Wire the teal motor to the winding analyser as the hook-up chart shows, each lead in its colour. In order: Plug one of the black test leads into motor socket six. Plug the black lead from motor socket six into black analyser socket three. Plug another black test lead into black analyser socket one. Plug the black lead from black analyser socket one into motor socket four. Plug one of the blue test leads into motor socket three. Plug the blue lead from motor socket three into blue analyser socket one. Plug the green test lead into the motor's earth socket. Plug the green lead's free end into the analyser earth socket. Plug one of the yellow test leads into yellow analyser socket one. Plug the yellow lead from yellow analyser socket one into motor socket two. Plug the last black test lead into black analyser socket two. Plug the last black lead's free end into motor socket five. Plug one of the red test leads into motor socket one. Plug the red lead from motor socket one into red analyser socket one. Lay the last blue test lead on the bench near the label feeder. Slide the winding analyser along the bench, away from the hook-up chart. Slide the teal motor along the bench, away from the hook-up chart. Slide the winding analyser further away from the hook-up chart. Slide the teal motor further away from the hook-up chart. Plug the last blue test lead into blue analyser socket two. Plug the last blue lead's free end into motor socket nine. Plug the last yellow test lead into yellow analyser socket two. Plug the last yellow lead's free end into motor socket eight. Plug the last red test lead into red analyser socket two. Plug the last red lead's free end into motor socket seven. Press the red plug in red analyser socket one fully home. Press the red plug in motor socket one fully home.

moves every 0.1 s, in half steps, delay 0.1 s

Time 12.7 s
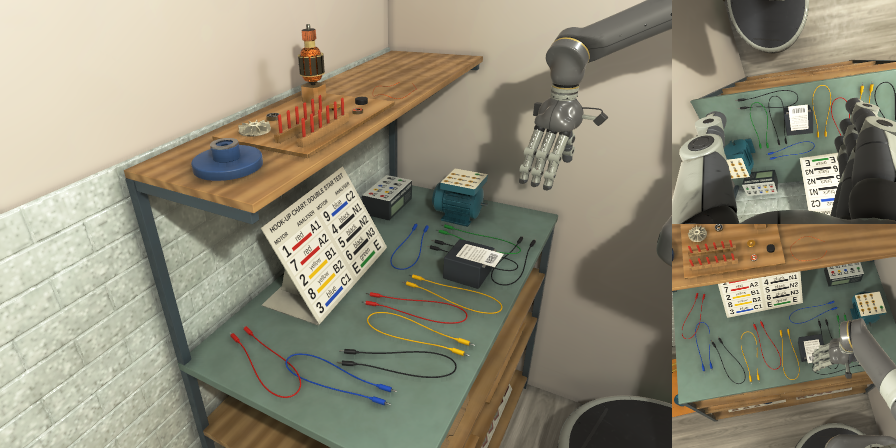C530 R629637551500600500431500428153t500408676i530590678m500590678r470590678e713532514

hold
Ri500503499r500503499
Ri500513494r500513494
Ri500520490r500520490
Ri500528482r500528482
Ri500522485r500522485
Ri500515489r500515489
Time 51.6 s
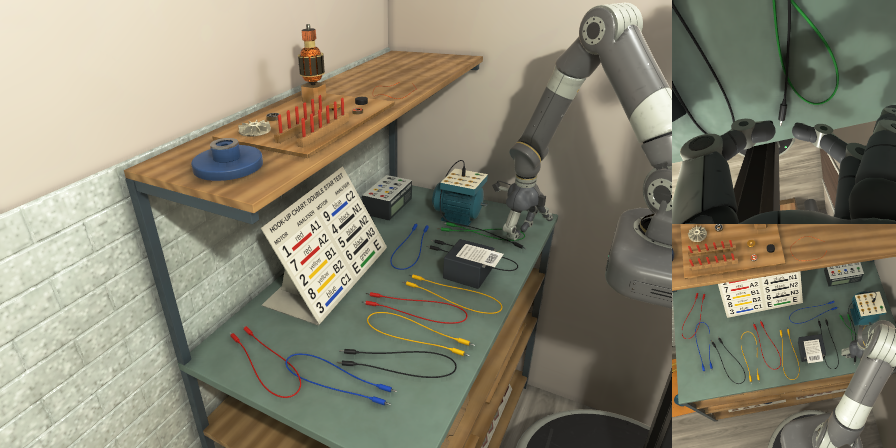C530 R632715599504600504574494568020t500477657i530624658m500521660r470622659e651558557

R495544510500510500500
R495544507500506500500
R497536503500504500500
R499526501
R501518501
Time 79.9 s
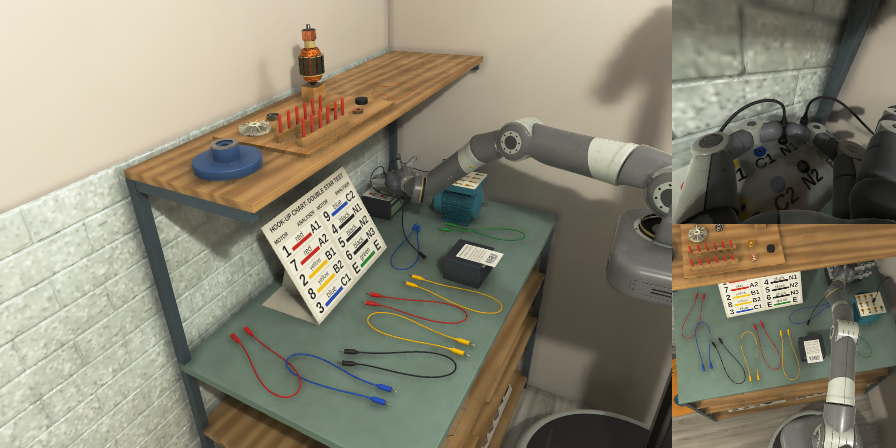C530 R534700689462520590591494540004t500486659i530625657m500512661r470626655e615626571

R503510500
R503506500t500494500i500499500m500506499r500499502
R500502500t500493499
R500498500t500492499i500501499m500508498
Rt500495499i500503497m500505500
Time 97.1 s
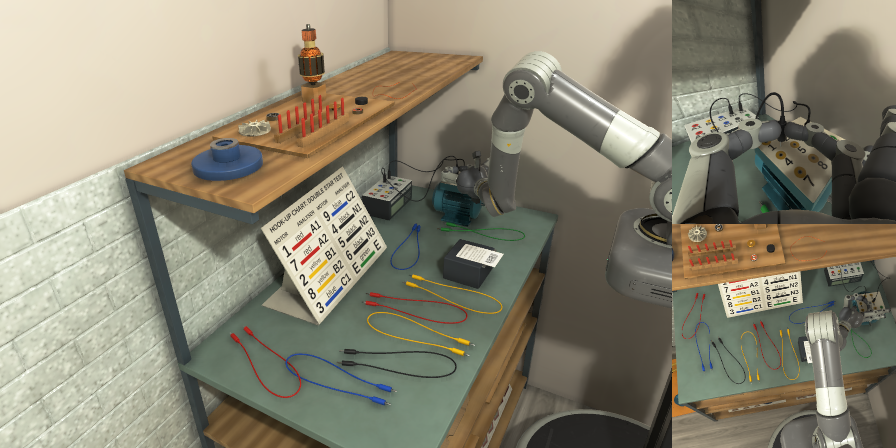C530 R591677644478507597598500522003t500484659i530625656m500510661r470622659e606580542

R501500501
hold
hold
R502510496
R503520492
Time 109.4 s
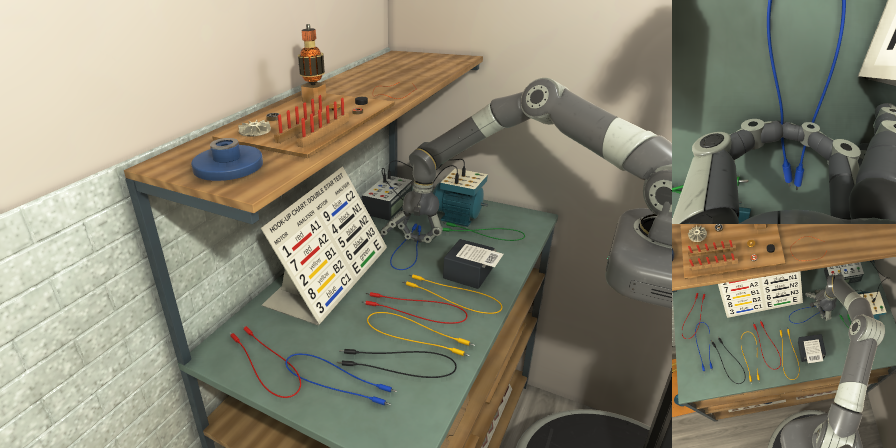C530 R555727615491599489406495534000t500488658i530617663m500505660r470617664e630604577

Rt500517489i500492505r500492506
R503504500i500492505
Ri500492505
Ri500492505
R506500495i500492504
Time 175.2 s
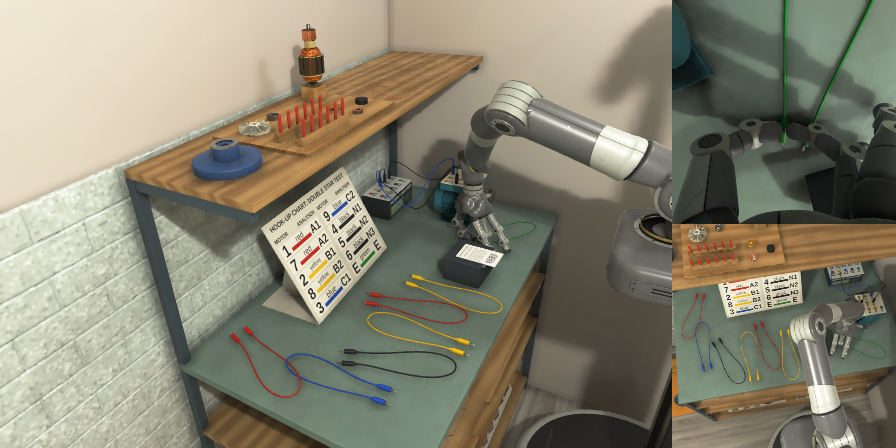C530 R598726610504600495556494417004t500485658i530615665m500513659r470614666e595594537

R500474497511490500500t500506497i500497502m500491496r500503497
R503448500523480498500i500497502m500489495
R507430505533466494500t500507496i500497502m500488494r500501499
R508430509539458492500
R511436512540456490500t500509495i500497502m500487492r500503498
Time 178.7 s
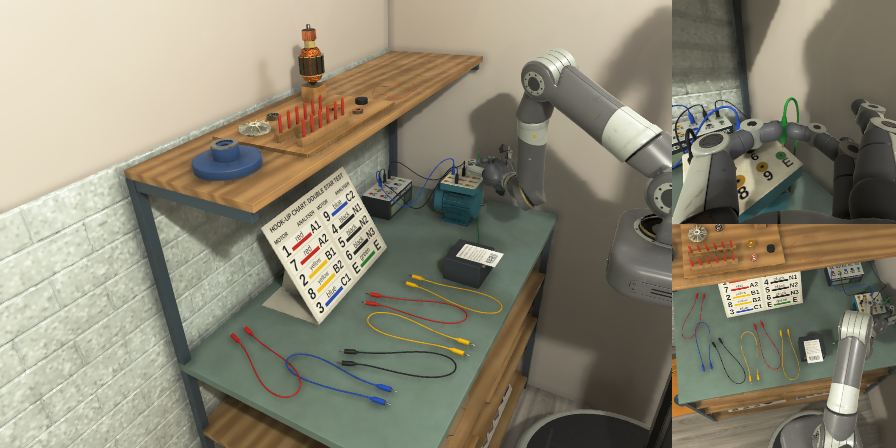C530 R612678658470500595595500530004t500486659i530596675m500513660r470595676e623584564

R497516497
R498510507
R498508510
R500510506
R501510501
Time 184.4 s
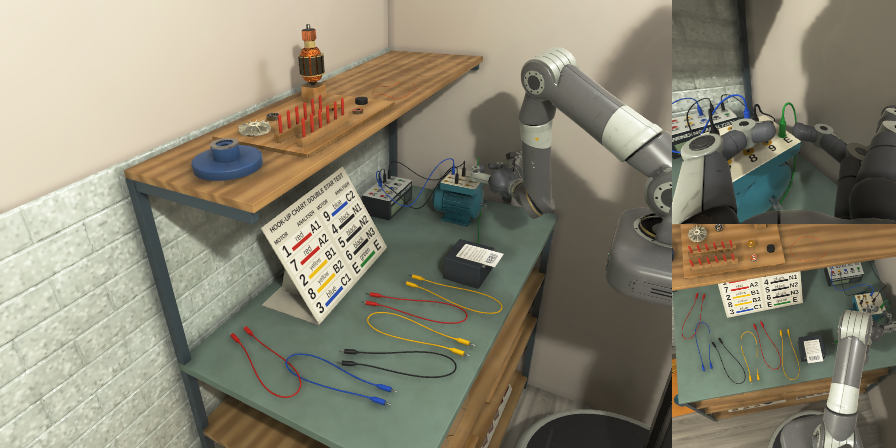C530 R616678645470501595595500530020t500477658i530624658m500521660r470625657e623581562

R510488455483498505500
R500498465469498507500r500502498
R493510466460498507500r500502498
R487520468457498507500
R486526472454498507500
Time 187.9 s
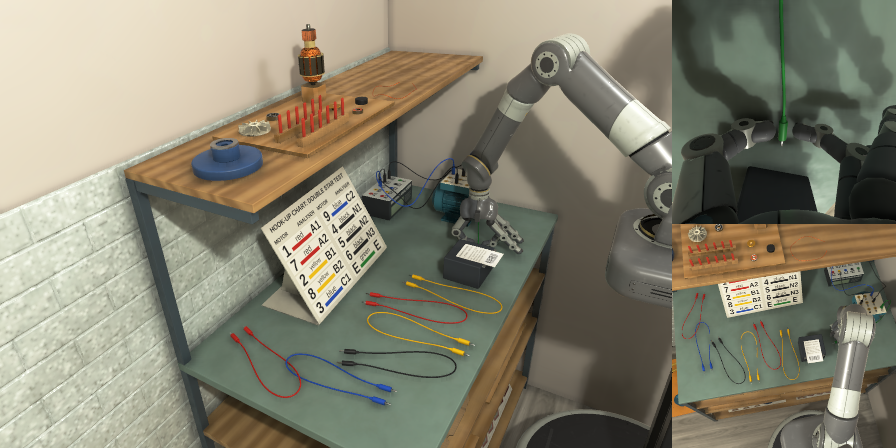C530 R601727602505600498595495470020t500478657i530624657m500521660r470622659e627574559

hold
Rt500504501m500495500r500502498
hold
Rm500495500
Rt500503501m500495500r500503497
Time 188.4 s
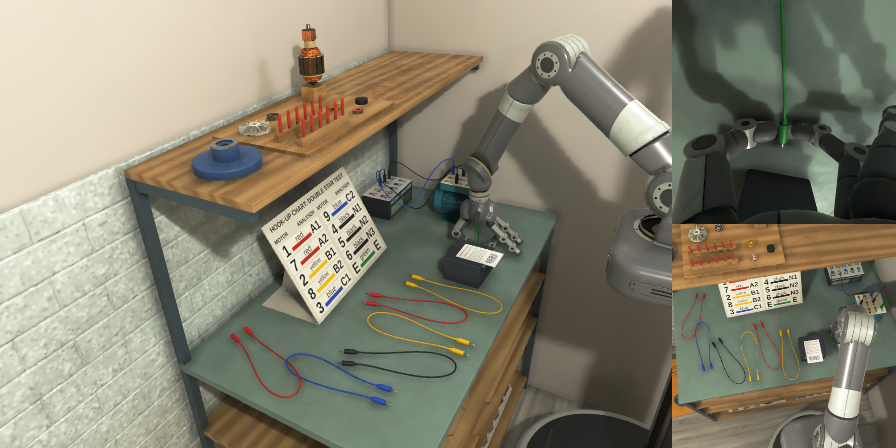C530 R601727602505600498595495470015t500480657i530624657m500518660r470622660e627574559

Rt500503501m500495500
Rm500495500
Rt500500501m500499500
Rt500504497i500497502m500491494r500502498
Rt500510493i500493506m500482488r500499501
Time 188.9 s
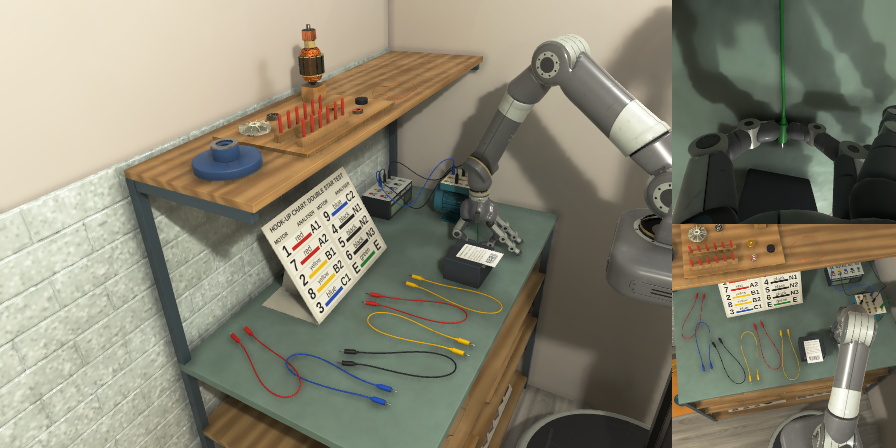C530 R601727602505600499595495470006t500483658i530624658m500513660r470621661e627574559

Rt500515490i500493506m500475482r500495504
Ri500492506m500478485r500493506
Rt500513493i500492506m500479487r500493506
Rt500514493i500492506m500478487r500494504
Ri500492505m500477486r500495503
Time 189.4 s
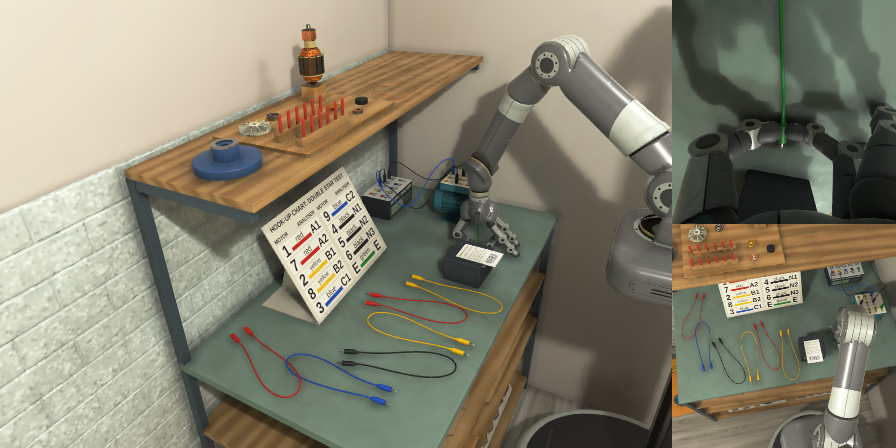C530 R601727601505600498595495470003t500484656i530613666m500511659r470613667e627574559

Rt500514492i500492505r500494504
R500488503503500503500i500492505r500492505
R502466509507502507500i500492505r500492505
R509440519515506513500i500492505m500477484
R517418533523510519500t500514491m500476483r500496502
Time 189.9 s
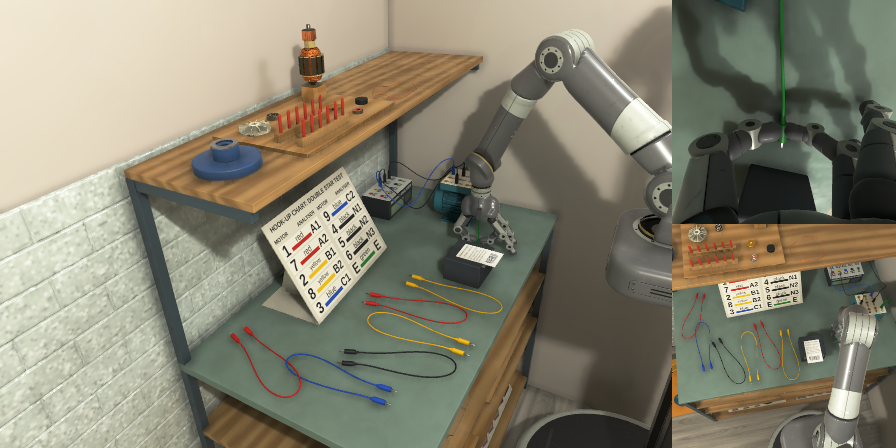C530 R602720604500600504595501468003t500485657i530603673m500511660r470604672e631567556

R519408542529512525500
R521410546530512527500i500498501r500496502
R522412548531514525500
R522412548531516525500r500496502
R522414548530516527500
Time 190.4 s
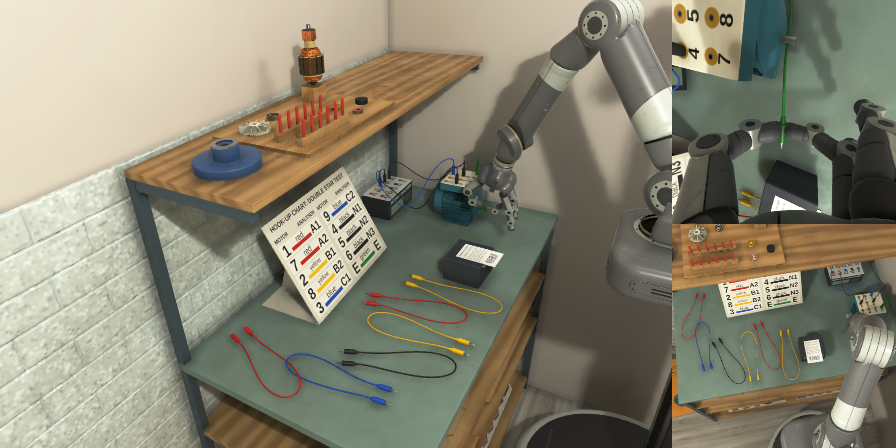C530 R607694617479592534586534461003t500485657i530599675m500511660r470599675e650550545

R523416549530518527500
R525416551531520525500
R522416550531520525500i500499500r500498501e545476472
R521416549531522525500
R521416549533522524500
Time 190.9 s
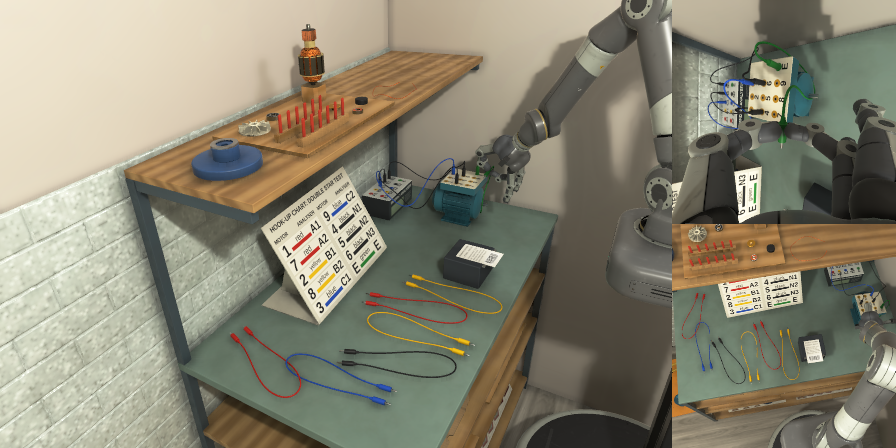C530 R613670632468571563566565461003t500485657i530598675m500511660r470597676e665542537

R522416550532524523500i500497501
R522414550530526521500
R521412549532526520500
R521412549532526517500
R521410549529528514500
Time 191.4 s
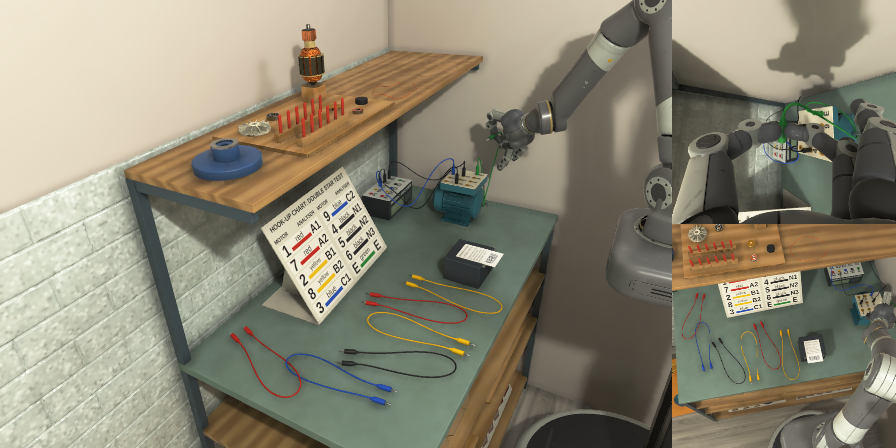C530 R619648645473545585545584469003t500485657i530595676m500511660r470596676e666539532

R519406548529530514500
R519404545529530511500
R519400542529530505500
R521394535527532500500t500514492m500473482
R517408525524532494500t500512494m500479486
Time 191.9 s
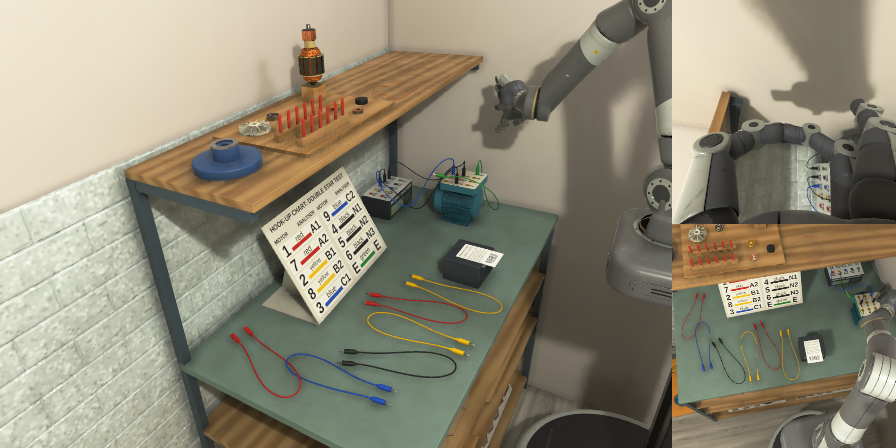C530 R626618658499517599529594484000t500489654i530595676m500506657r470596676e663538528

R512412510525530483500
R510414488524528470500t500513494m500478486
R502428455520520457500m500478485
R488454422514508444500t500513493
R486478429506502454500
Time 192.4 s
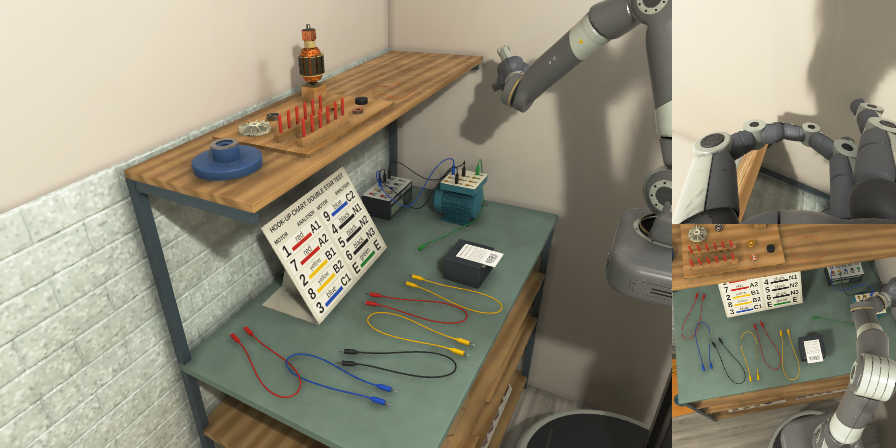C530 R628596650519494598556582494000t500490655i530595676m500506658r470596676e660537522

R491496467502500479500t500509495i500492503m500483488r500495502
Rt500505497i500491504m500488492r500492503
R498506504t500501499i500491503m500494496r500491504
R500502500t500497500i500491503m500500499r500491503
R500498497t500496501i500502499m500502500r500500499
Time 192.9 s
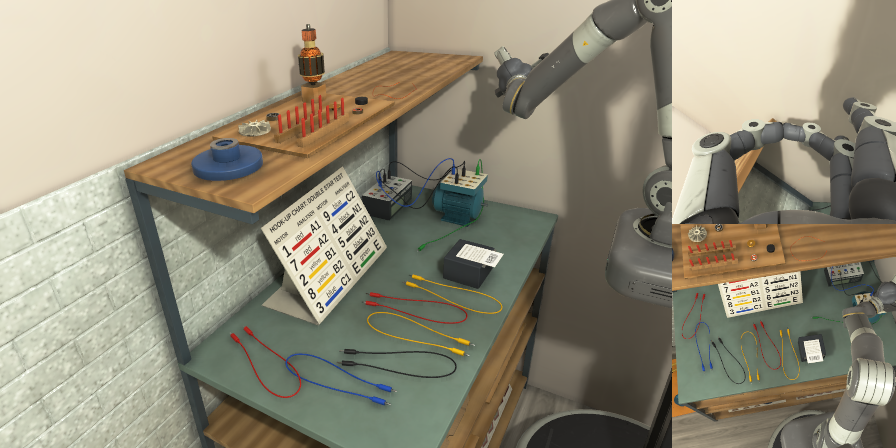C530 R627595646518491598564577495000t500488656i530585680m500507659r470587680e660536520

R493514495t500495501i500509497m500504500r500507497
R484536488t500492501i500518493m500509501r500521490
R474562478t500490501i500526487m500514501r500530484
R467586470t500491501i500525485m500513501r500520489
R466600469497500500500t500495501i500521486m500508501r500516489
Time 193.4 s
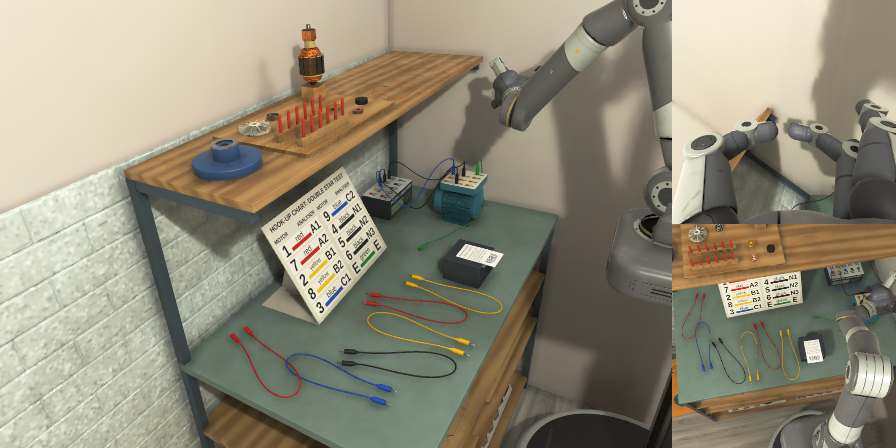C530 R622608642518491598564577495019t500478657i530610668m500520660r470613666e654540526

R466602469493496501500i500514489m500503501r500510492
R469598466487492504500i500509493r500510492
R472596463479488506500t500501501m500499500
R473594465473484506500e501504510
R473590465467480506500t500501500e510500507
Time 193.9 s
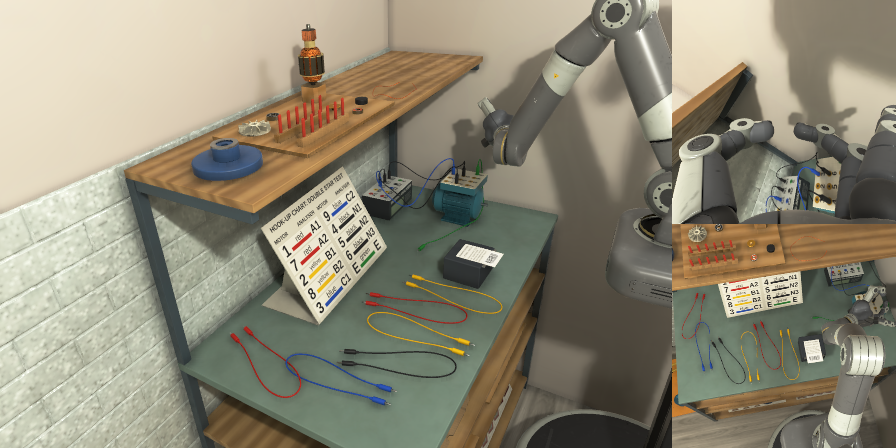C530 R613636632509507599562578489023t500476658i530624657m500522660r470624658e646545534

R476590468466478504500e514496503
R477586466466476504500t500501500m500499500e518496502
R480580467464474506500e524494502
R483574470466472504500e530490503
R486570470466472501500e532494506
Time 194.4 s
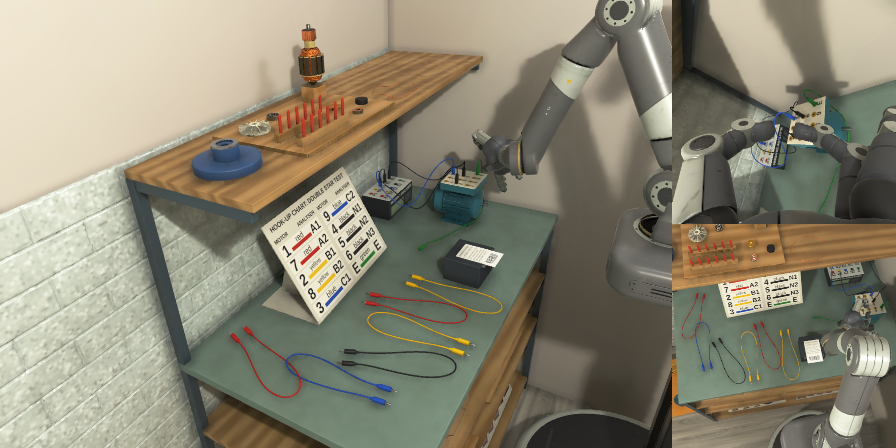C530 R606660623486537592562576479021t500477658i530625657m500521660r470624658e650545536

R486564472466470501500e534494507
R488558473467470500500e536494510
R491554476469470499500e538498514
R491550476470468500500e537502520
R491548478472468499500e540504526
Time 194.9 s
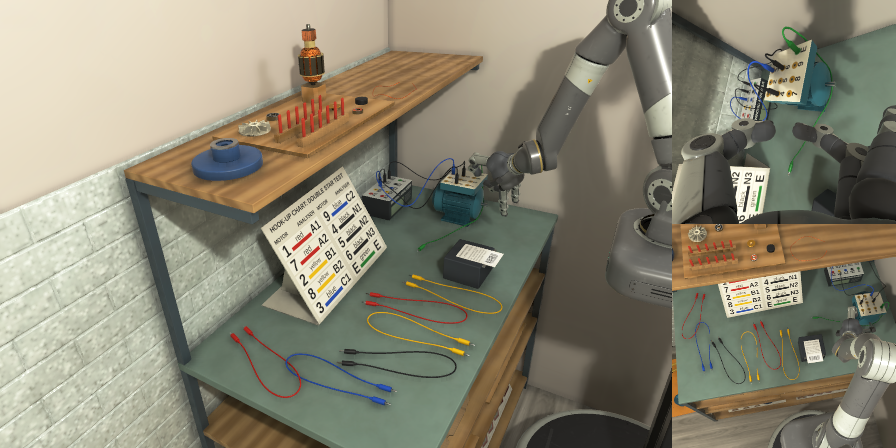C530 R602677615464561571568569476021t500477658i530625657m500521660r470624658e658545540

R491546478473468495500
R491544478473468495500
R488544478475466493500
R485546478475464490500
R481546479474464486500
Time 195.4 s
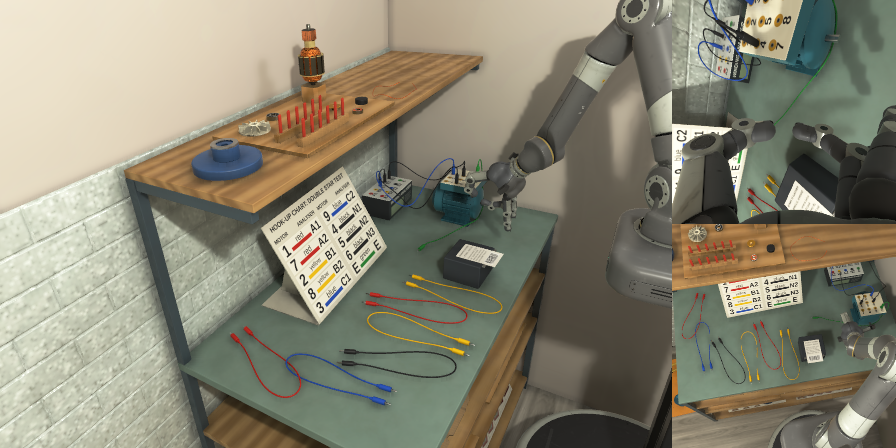C530 R599691607452577541579559482021t500477658i530625657m500521660r470624658e668550551

R475544479474464483500
R468542480475466479500
R461540481477470475500
R448538485477476472500e443538536
R438534489479484468500e411538525
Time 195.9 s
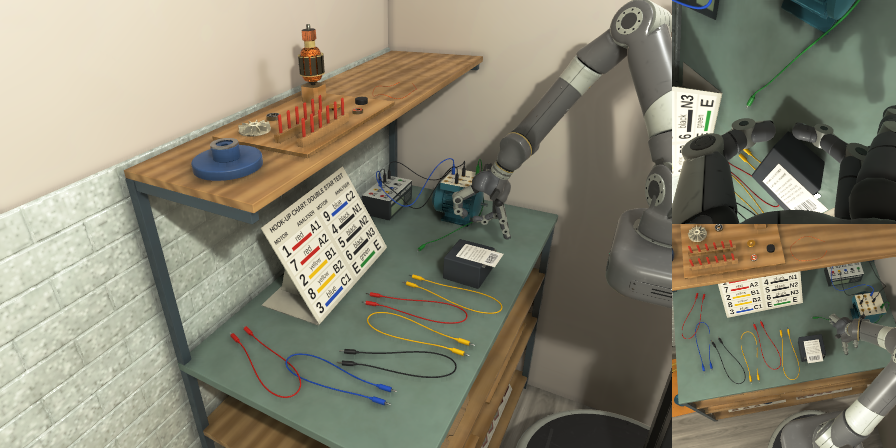C530 R591702601460591511591540495021t500477658i530625657m500521660r470624658e671559563

R430528491480490467500
R425524498482496468500
R423522502483502470500
R422522504484506471500
R426522505487508474500
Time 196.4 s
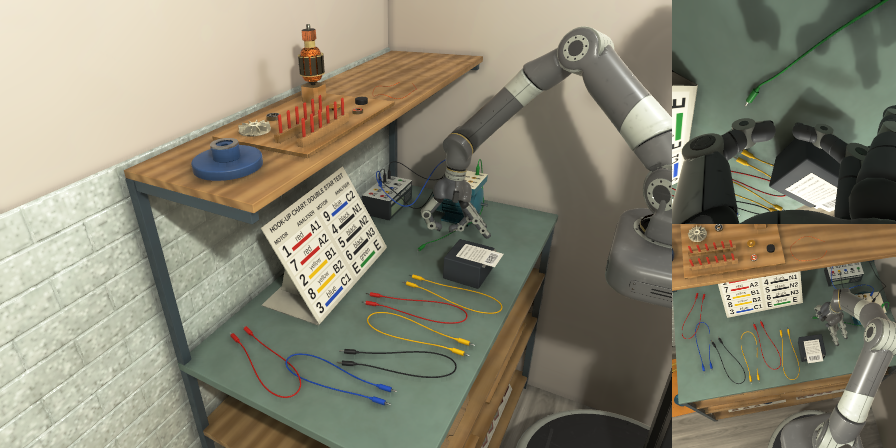C530 R569710600491599490599508494021t500477658i530625657m500521660r470624658e639576569

R435522509488508478500
R450524508492508486500
R464530506498504491500
R481524503
R494510503
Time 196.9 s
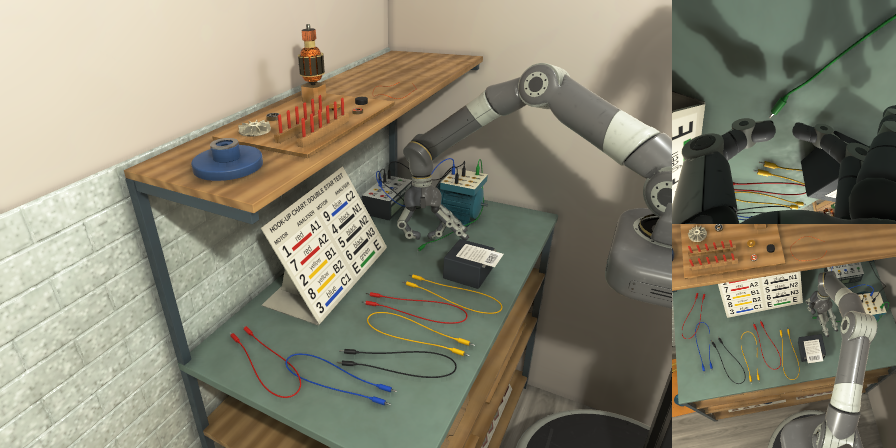C530 R557717601504599483599494489021t500477658i530625657m500521660r470624658e624592569

R499500501
hold
hold
R501510504493508501500e511520517
R504526513481520503500
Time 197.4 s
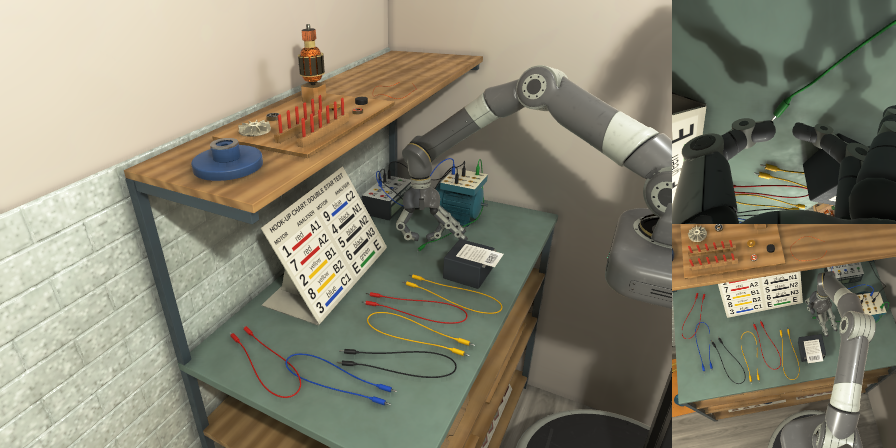C530 R557717602503599483599495488021t500477658i530625657m500521660r470624658e623593569

R505536517480522505500
R504536513487516504500
R503528506491510502500
R501520501
R501514501
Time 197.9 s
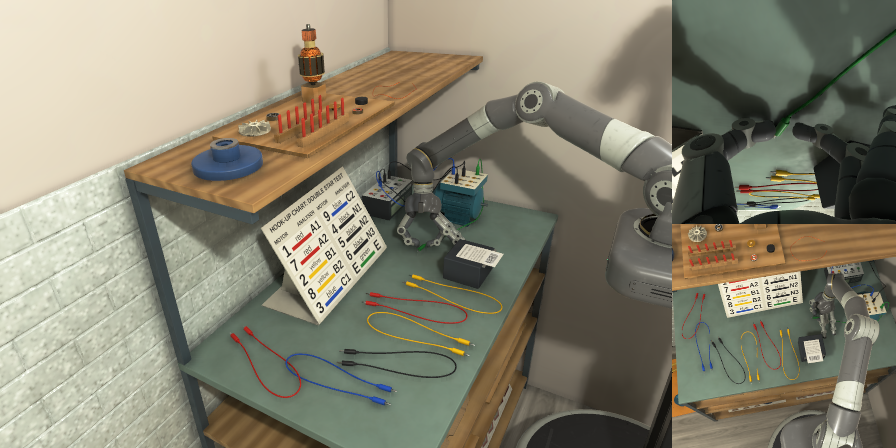C530 R558726604497595470597495475021t500477658i530625657m500521660r470624658e626606576

hold
hold
Rt500504501m500495500
hold
Rm500495500
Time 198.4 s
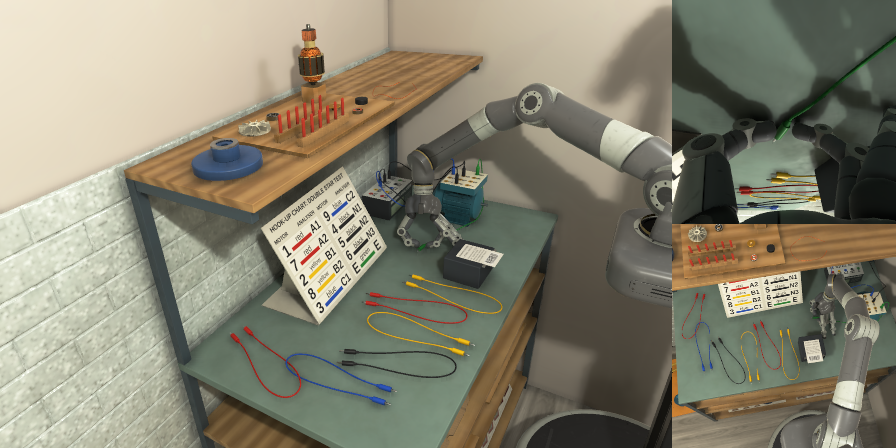C530 R557727605497596471597495475017t500479657i530625657m500519660r470624658e626606576

Rt500503500m500495499
Rt500503500m500495499
Rt500503500m500495500
Rt500503500m500495500
Rt500502498i500498501m500495497r500500499
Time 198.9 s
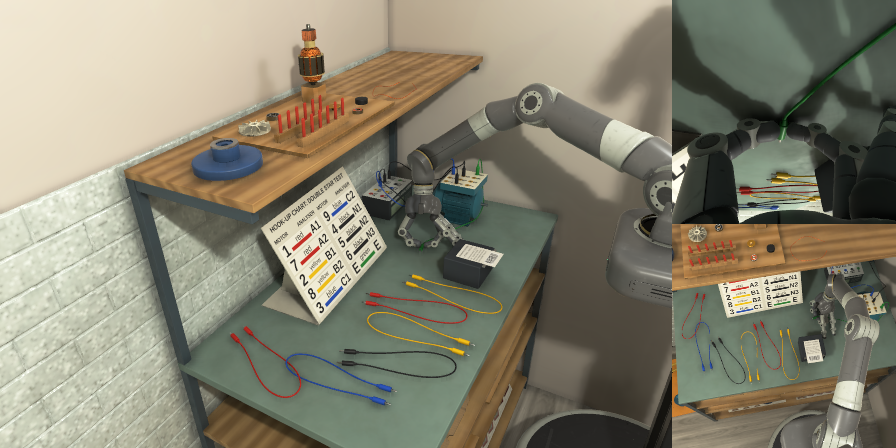C530 R558726605497596471597495475006t500483658i530625657m500513661r470624658e626606576

Rt500508495i500495504m500485491r500497503
Rt500514491i500493506m500477484r500494505
Rt500514491i500492506m500477484r500492506
Rt500516491i500492506m500475484r500491507
Ri500492506r500492506
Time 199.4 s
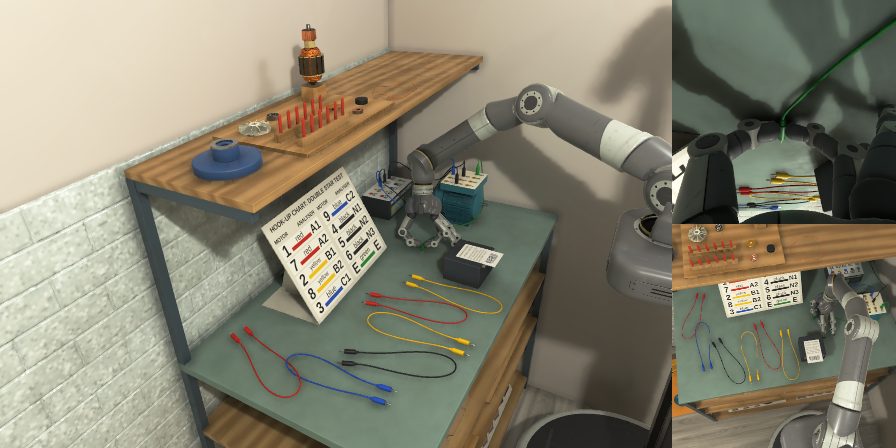C530 R558727605498596470597495474005t500484657i530620661m500511659r470614666e626606576

Rt500517490i500492506r500492505
Rm500475483r500496503
R500498500500498503500i500492506r500497502
R510480502502488509500m500475482r500496502
R524456508506474516500i500492506r500499501
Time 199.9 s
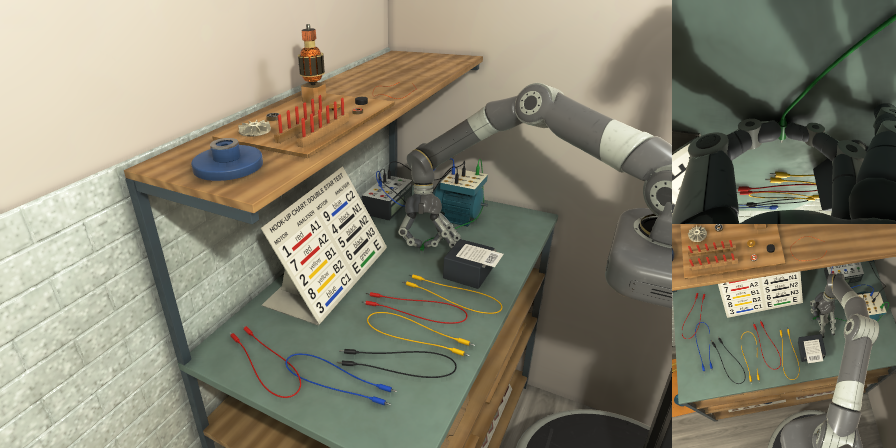C530 R559725605497596471598496478004t500484658i530615665m500511660r470606671e627604576

R549440518507456526500i500492505r500499501
R568434521510440534500i500492505r500497501e607428521
R570436517514436539500i500492505r500499500e624432519
R556434505515440540500i500492505r500502499e623438509
R531428480520454536500i500492504e608432490
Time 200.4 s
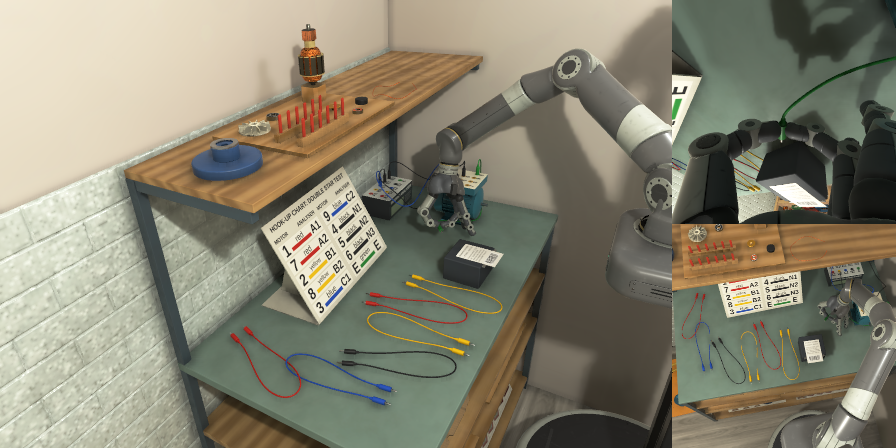C530 R574707609480595477591527531004t500484658i530603673m500511660r470601675e655584580

R516424464523474531500e589420470
R526428460523500517500e559404443
R547438468521524502500i500496501e537398422
R573452482519534494500e521404413
R592464497516536488500e509414410
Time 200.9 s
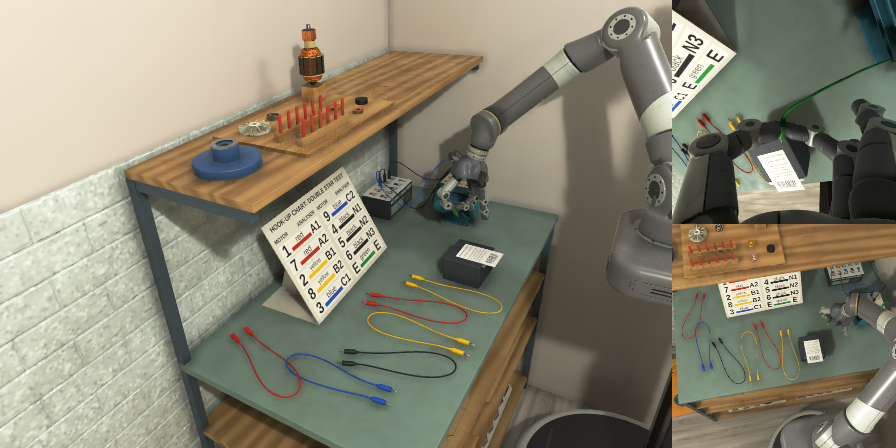C530 R585690601469595500589529535004t500484658i530594676m500511660r470606672e670558563

R603472506515534486500
R604476510512532486500
R606478514511530485500
R607480519511526485500
R607482521508524485500
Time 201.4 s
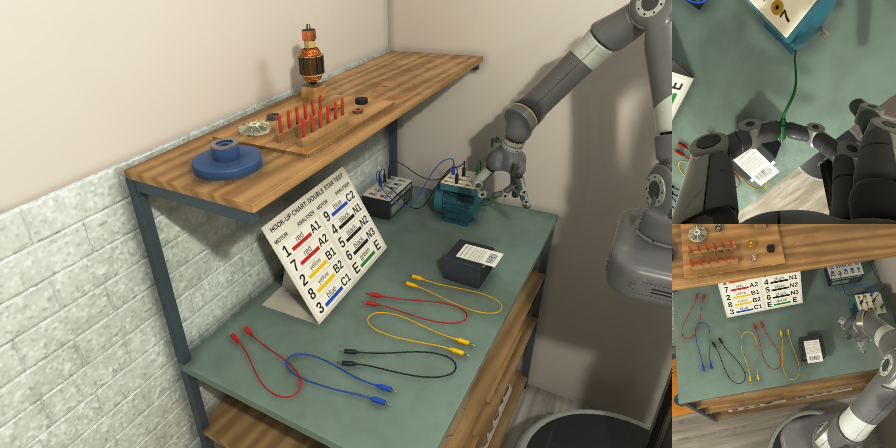C530 R611683604482597518598516512004t500484658i530594676m500511660r470606672e671545545

R608484523508524485500e506480459
R607486524509524486500e506484465
R607486524509522486500e503486470
R601486524506520486500e504490478
R591488522506516489500e505494485
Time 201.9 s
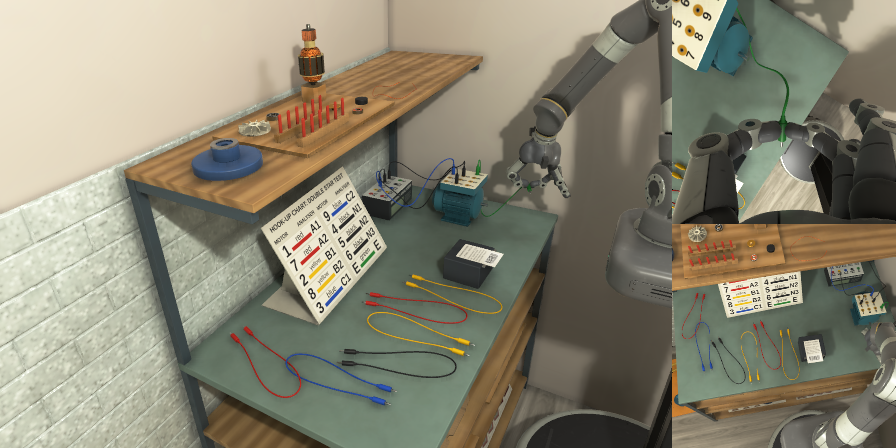C530 R644679611500596528599504489004t500484658i530594676m500511660r470606672e673539532

R573492520503510492500e509496492
R553490516502504496500e512498495
R536474516503502497500t500514490i500500501m500477484e512494484
R521454516506498497500t500511493i500498501m500482489r500501499
R506430519510490493500t500508495i500496502m500487492r500499500
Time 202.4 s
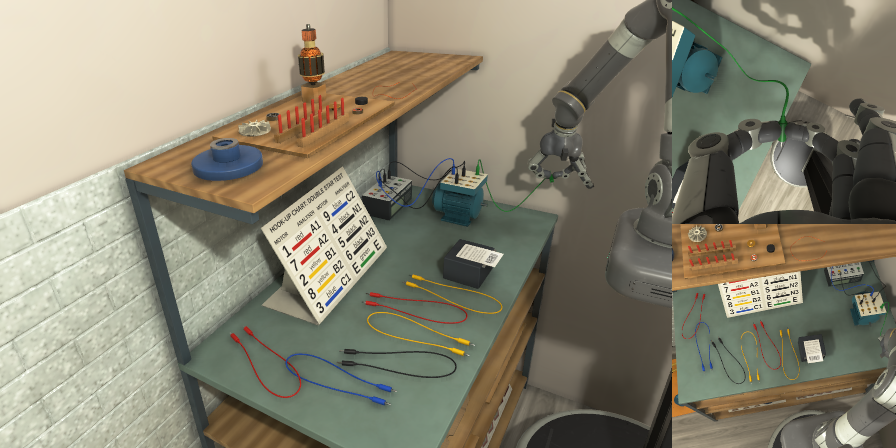C530 R658672616504595532599500485004t500484658i530594676m500511660r470606672e676537527

R493414522516482488500t500507496i500498501m500488493r500501499
R481410518522474488500
R477410513526470493500i500502499r500506496
R484412518528474498500t500509494i500502499m500486491
R489420529528478504500t500511493m500483489r500507496
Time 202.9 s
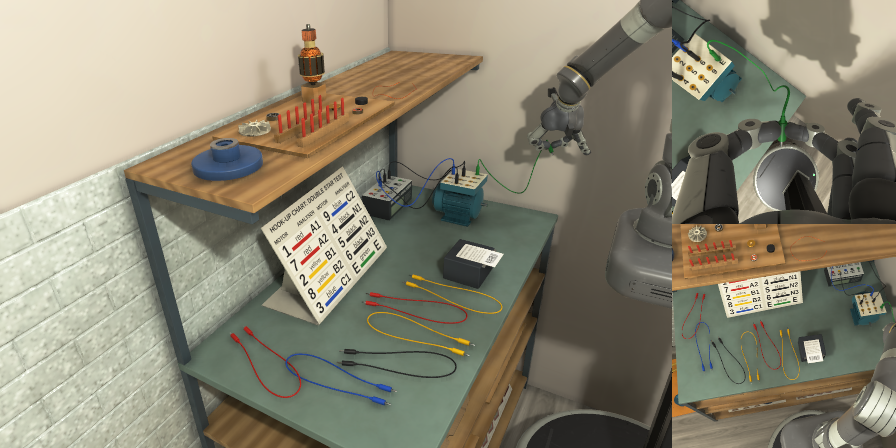C530 R654648622501585552600494507004t500484658i530593677m500511660r470601674e674533507

R488430546527482508500t500512492m500481487
R488438560524486511500t500514491m500478485
R485442563519490509500t500515490i500501500m500476483
R479446557515494508500t500516489m500475482
R478454542511498506500t500514490m500477484r500501499
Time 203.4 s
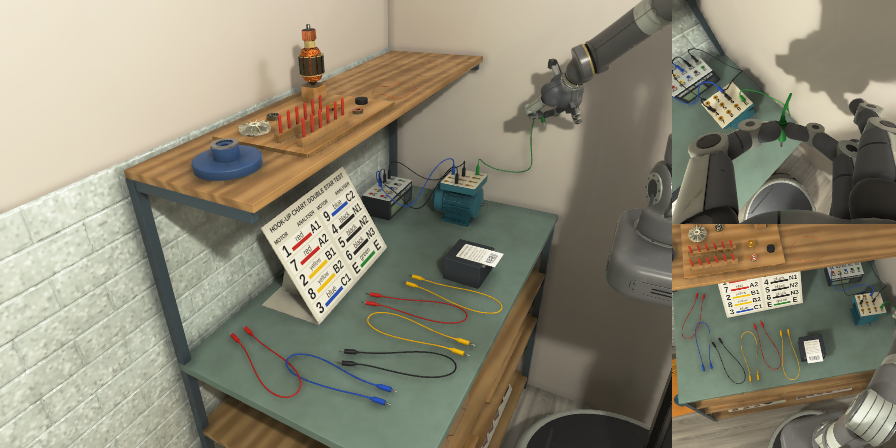C530 R649630637488573568598499519004t500484658i530595676m500511660r470606671e674532505

R483466526t500515490m500476483
R490482512t500512492i500498501m500481487
R497496503501500501500t500509495i500495502m500486492r500501499
Rt500507495i500497501m500488493r500503498
Ri500499500r500505497
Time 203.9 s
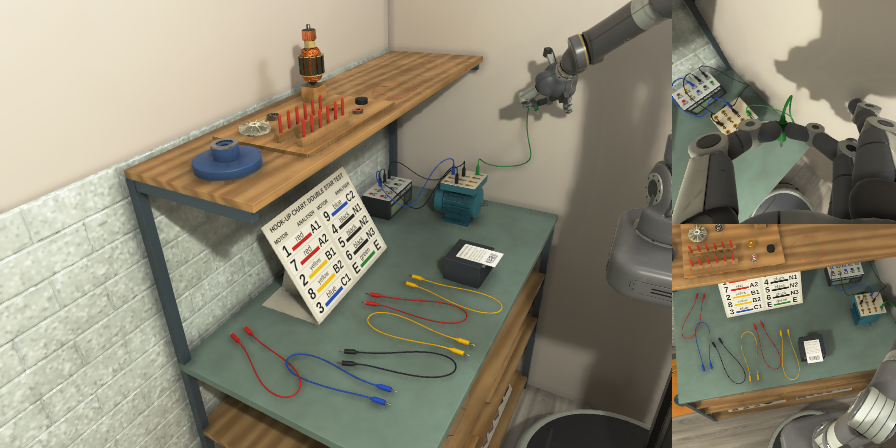C530 R647625641487571569598500519004t500484658i530591678m500511660r470601675e674532506

Ri500502499
hold
hold
hold
hold
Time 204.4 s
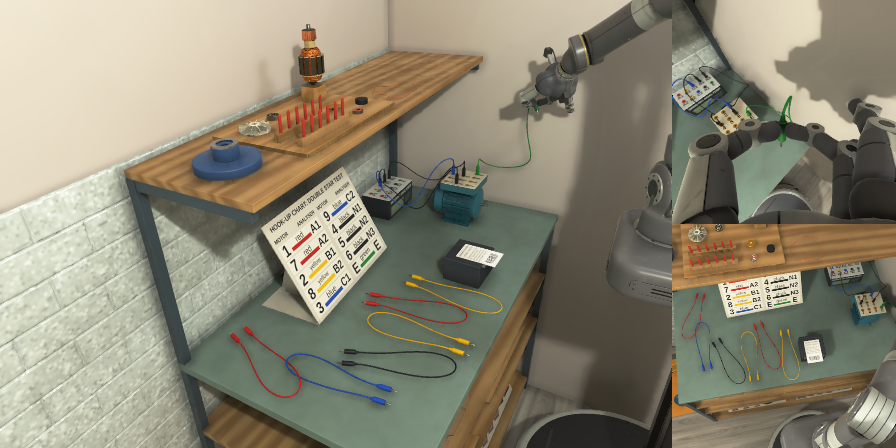C530 R647625641487571569598500519004t500484658i530593677m500511660r470607671e674532506

hold
R486502508
R470508514
R454516509
R443522498501498501500
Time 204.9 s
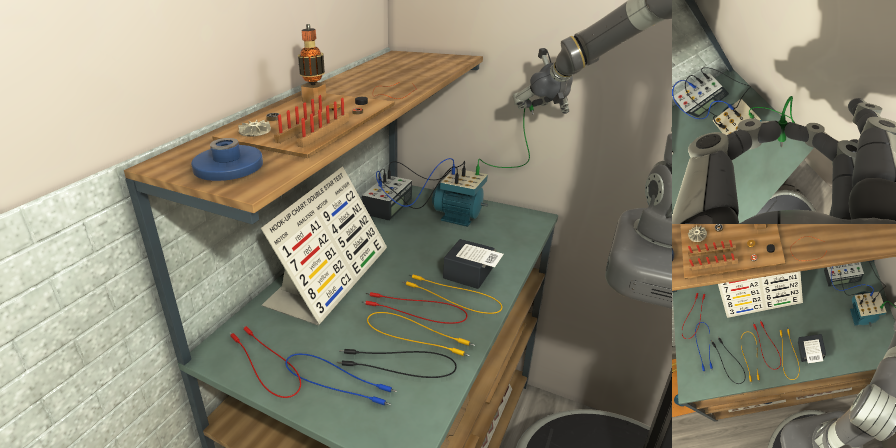C530 R642627642487571569598500519004t500484658i530593677m500511660r470607671e674533509

R433526480502496509500
R429534467504494516500
R436536463506490524500
R442534464507488529500t500509494i500502499m500486491r500501499
R452536471507488531500t500508495i500501499m500487492
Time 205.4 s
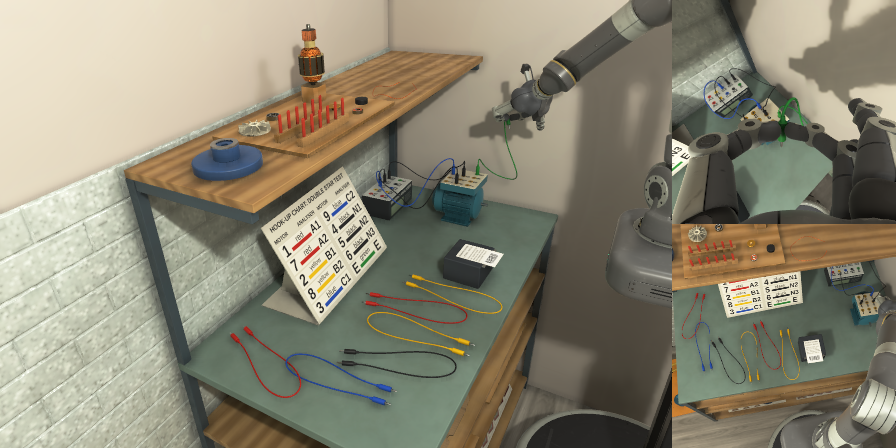C530 R623636635470564571595515526004t500484658i530593677m500511660r470607671e672533511

R453542478506488533500t500510494m500485490
R456546491509492530500t500511493m500482489
R467546509513498526500t500513492i500501500m500480487e500518574
R481538523515506513500t500515490m500477484
R493528534514512501500t500516489m500475482
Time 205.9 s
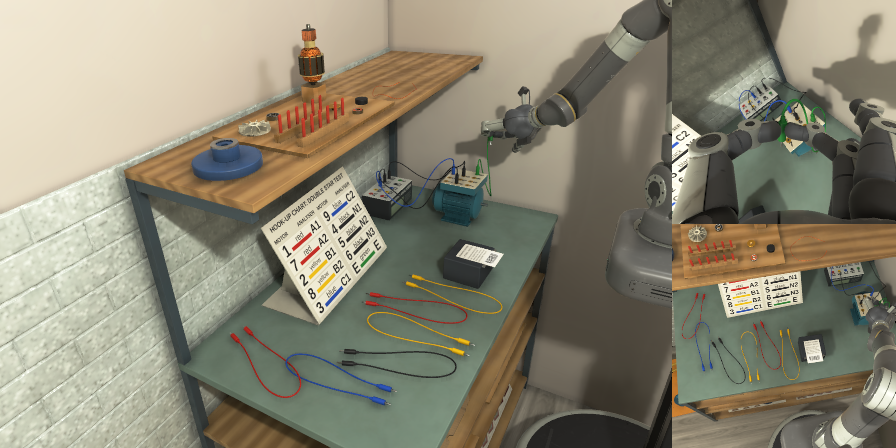C530 R612646633453550573588534533004t500484658i530595676m500511660r470603673e672536523

R497516535513514491500
R503508536512518484500
R507502537512520481500
R508494539512520478500
R510486543511520474500
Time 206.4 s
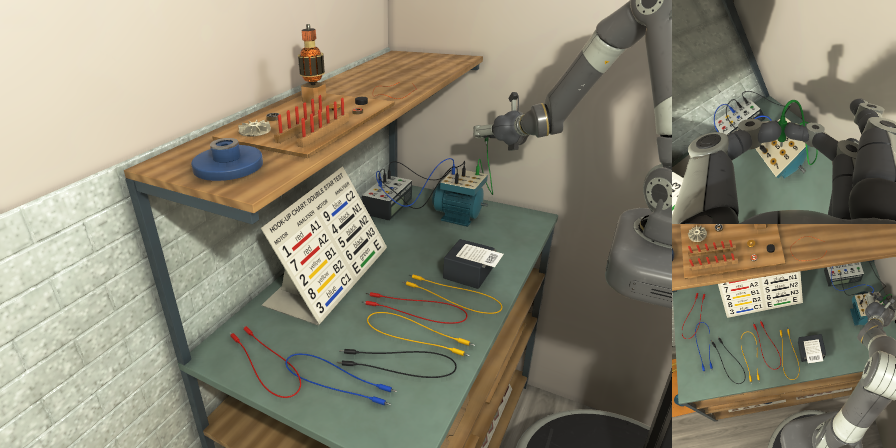C530 R613649645473544586596517521004t500484658i530595676m500511660r470603673e662540533

R511478550510520472500
R500474562508516479500
R485474576503510489500
R476482571500506494500t500515491i500499500m500478485r500504497
R470496550500502497500t500515490m500476484
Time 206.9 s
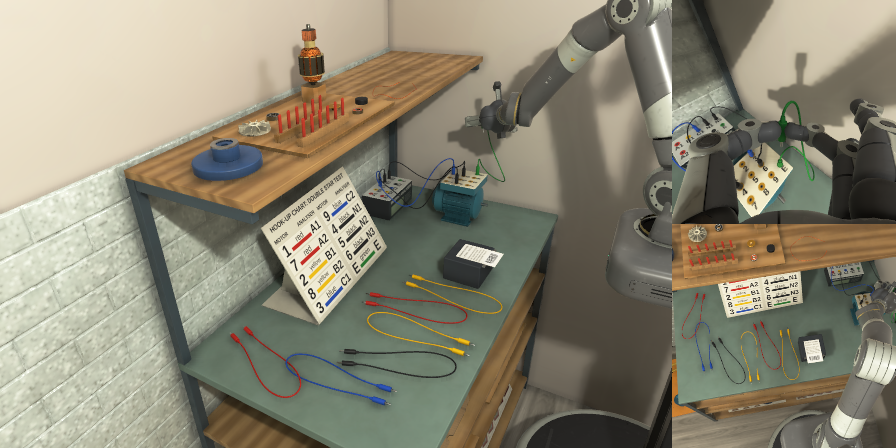C530 R612643661490542590599501511004t500484658i530595676m500511660r470603673e654543536

R468510527504500499500t500516489m500475482
R467522514511500500500
R464538506520500501500t500514490m500477484
R458554498527500503500t500513491m500480486
R452562492531498504500t500515490m500477484
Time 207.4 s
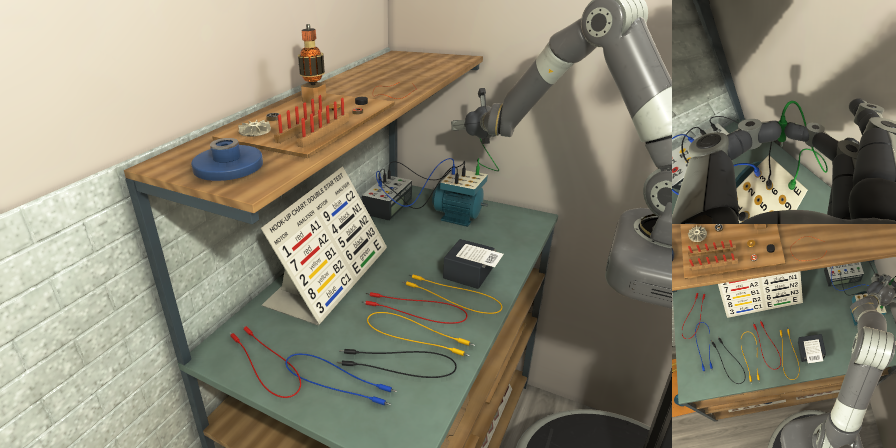C530 R602651666490531595599500510004t500484658i530594676m500511660r470601674e643554548

R448560491535498503500t500516489m500475482
R438548500537498502500
R420530516537496502500e434594547
R409508534528494501500e449580536
R409490549514494501500e467556520
